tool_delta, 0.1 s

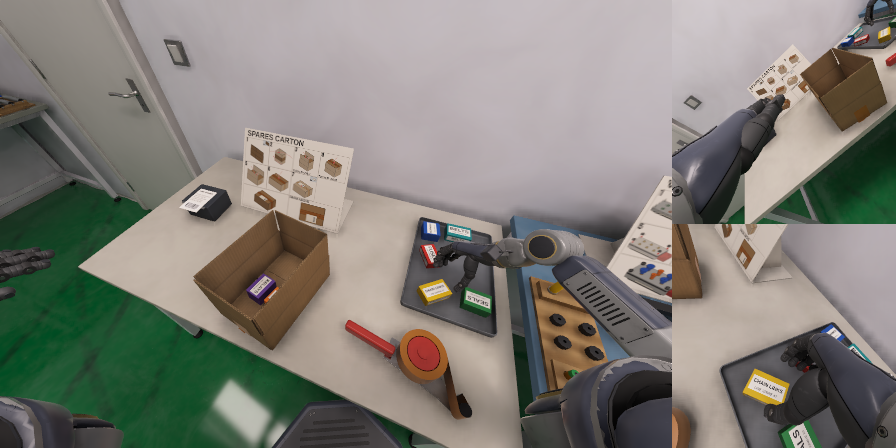R 296 554 333, -26 95 -19, -30 10 95, 66, tips 15 6 125, 21 87 125, 4 87 126, -12 88 122, -28 90 109. L -513 364 141, 14 97 22, -51 26 -82, 30, tips 56 -104 74, 27 -144 97, 4 -153 102, -18 -145 97, -40 -123 85. Base. Head -3 47. Camera 1426, 0 73 68, 100 0 0

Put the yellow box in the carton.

R491504526t500500500i500500500m500500500r500500500l500500500 L500500500t499500500i500501501m500500500l500500500 B500500500
